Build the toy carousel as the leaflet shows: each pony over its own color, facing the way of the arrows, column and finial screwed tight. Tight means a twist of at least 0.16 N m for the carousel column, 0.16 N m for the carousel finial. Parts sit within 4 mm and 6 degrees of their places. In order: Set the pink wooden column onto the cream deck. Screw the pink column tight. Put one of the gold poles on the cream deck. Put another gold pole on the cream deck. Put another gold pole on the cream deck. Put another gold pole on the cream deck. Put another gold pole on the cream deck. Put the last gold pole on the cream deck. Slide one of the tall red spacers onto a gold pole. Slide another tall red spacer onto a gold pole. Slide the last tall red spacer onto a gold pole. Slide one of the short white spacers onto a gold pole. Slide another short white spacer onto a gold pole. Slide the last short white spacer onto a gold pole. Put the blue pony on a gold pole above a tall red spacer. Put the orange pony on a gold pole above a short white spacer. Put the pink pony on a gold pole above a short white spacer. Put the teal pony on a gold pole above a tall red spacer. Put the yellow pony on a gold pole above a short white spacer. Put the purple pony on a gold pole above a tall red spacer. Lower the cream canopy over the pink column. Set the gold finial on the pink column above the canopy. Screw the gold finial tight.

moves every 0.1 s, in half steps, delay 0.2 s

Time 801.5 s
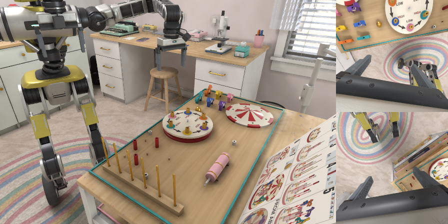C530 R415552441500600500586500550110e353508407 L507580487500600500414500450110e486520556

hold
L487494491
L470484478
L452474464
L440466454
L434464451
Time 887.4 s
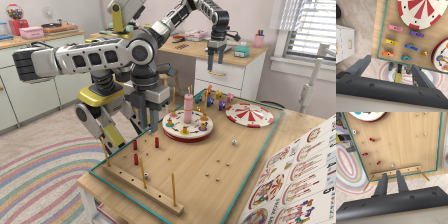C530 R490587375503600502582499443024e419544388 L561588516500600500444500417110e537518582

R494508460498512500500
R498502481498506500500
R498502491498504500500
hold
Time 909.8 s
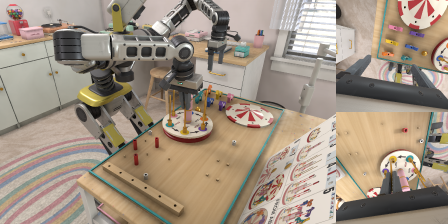C530 R520593423512598519413501549005e443535395 L561588516500600500444500417110e537518582

hold
hold
hold
hold
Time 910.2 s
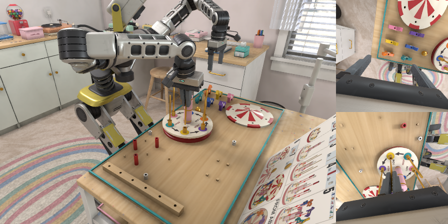C530 R520593426510598520411500546005e445535395 L561588516500600500444500417110e537518582

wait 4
R500508500502498498500e498498500
R500516500
R500520500
R500522500
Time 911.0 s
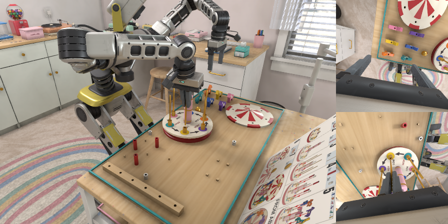C530 R520594426511597521411500545005e445534395 L561588516500600500444500417110e537518582

R500522500
R500522502
R500520500
R500518500
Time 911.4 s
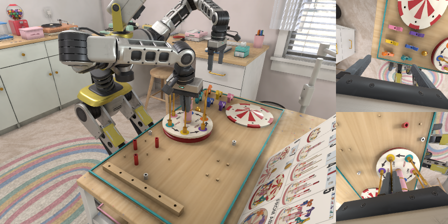C530 R520599426511597521411500545005e445536395 L561588516500600500444500417110e537518582

R500512500
hold
hold
R500502500500500500515
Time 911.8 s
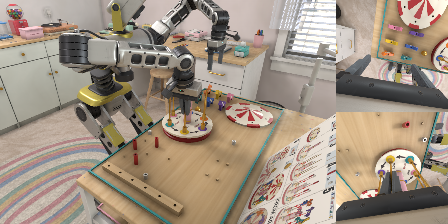C530 R520602426511597521411500545005e446537394 L561588516500600500444500417110e537518582

hold
hold
hold
R500484500
R500458500
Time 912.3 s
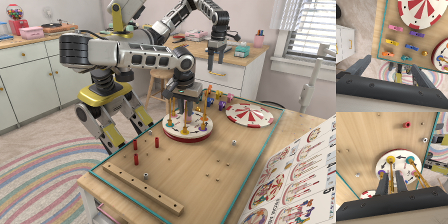C530 R520602426511597521411500545020e446537394 L561588516500600500444500417110e537518582

R498432498
R496418491498498502500
R488440475495496503500
R478488455493492505500
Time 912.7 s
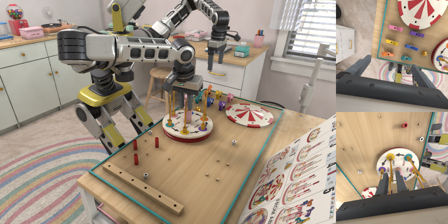C530 R520594426511597521411500545020e444535395 L561588516500600500444500417110e537518582

R467532441489488506500
R458558441487486506500
R450570456487486506510
R440574474487488506500
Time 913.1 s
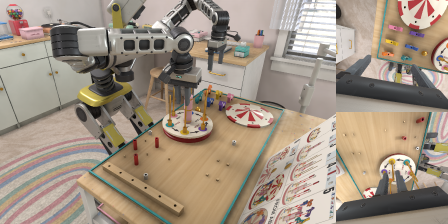C530 R515589417507599515408500540020e441534394 L561588516500600500444500417110e537518582

R434572491487488506500e458516488
R434566504487488504500e461510492
R446552508489490502500e467512494
R462534507493494503500
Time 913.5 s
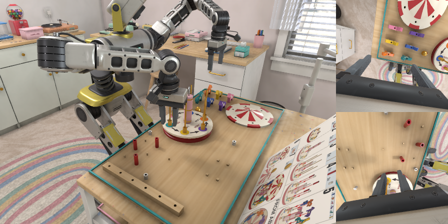C530 R503605410502600506405500531030e432539391 L561588516500600500444500417110e537518582

R479520504
R491508502
R498502502500498500500
hold
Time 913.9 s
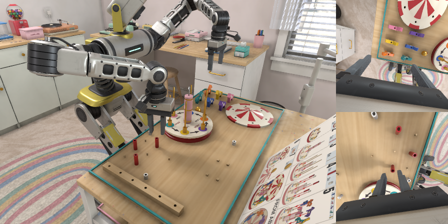C530 R494613412500600501403500526030e427541390 L561588516500600500444500417110e537518582

R500498500500500500500
hold
hold
hold
R500522500
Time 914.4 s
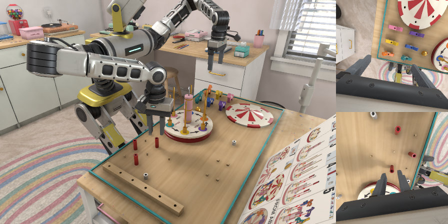C530 R494613412500600501403500525030e427541390 L561588516500600500444500417110e537518582

R500542498
R500542500500500502500
R500530500
R500516500
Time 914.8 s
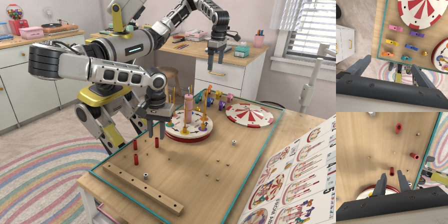C530 R493619412500600501403500525030e428543389 L561588516500600500444500417110e537518582

R500506500
hold
R500500500500500500479
hold
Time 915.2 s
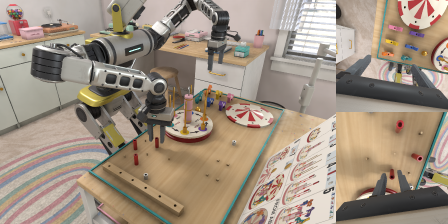C530 R494622412500600500403499525030e429544389 L561588516500600500444500417110e537518582

hold
hold
R500500500500500500497
R500500500500500500505
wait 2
R500476500
R502454502
R506440511
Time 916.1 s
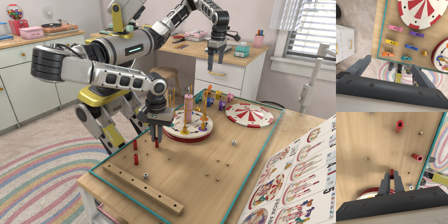C530 R494622412500600500403499525012e429544389 L561588516500600500444500417110e537518582

R512432525
R519422538500498500500e519456516
R523416549
R526412554500498500500
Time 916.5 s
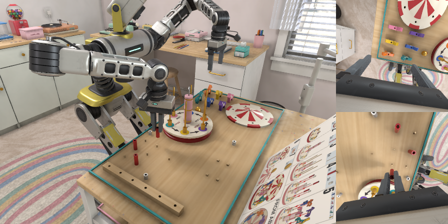C530 R495610414500600500403500525012e429540390 L561588516500600500444500417110e537518582

R526412554500496500500
R526410554500496500500
R524414554
R521434547500498500500
